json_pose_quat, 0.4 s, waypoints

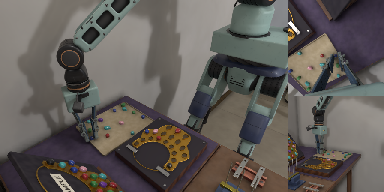R 616 -236 31, 0 0 -100, 94 -33 -1, 18. Base. Camera 843 246 494, -60 -59 -54, -69 72 -3
{"arm": {"position": [0.616, -0.236, 0.031], "rotation": [0.003, -0.815, -0.580, 0.001], "gripper": 0.018}, "base": [0.000, 0.000, 0.000]}

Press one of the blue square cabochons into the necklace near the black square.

{"arm": {"position": [0.597, -0.230, 0.030]}}
